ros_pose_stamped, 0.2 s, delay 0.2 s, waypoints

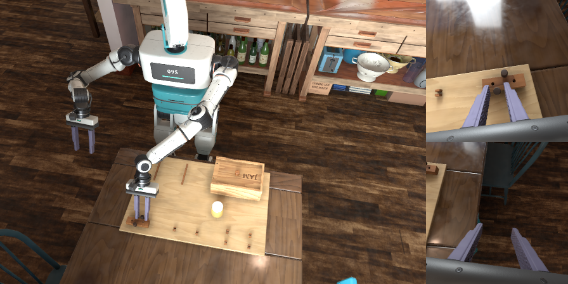R 469 -354 171, 43 -2 -90, -5 -100 0, 64. L 690 -27 51, 50 0 -87, 0 -100 0, 31. Base. Camera 1217 353 1325, -61 -9 -79, -17 98 2
right_pose: {position: {x: 0.4694, y: -0.3544, z: 0.1707}, orientation: {x: 0.975, y: -0.024, z: 0.223, w: 0.006}}
right_gripper: {position: 0.0637}
left_pose: {position: {x: 0.6897, y: -0.0268, z: 0.0506}, orientation: {x: -0.966, y: -0.001, z: -0.257, w: 0.001}}
left_gripper: {position: 0.0311}
base: {forward: 0.0000, left: 0.0000, turn_left: 0.000}

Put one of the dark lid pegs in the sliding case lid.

right_pose: {position: {x: 0.4694, y: -0.3538, z: 0.1711}, orientation: {x: 0.975, y: -0.024, z: 0.223, w: 0.006}}
left_pose: {position: {x: 0.6900, y: -0.0267, z: 0.0505}, orientation: {x: -0.966, y: -0.001, z: -0.257, w: 0.001}}
left_gripper: {position: 0.0001}
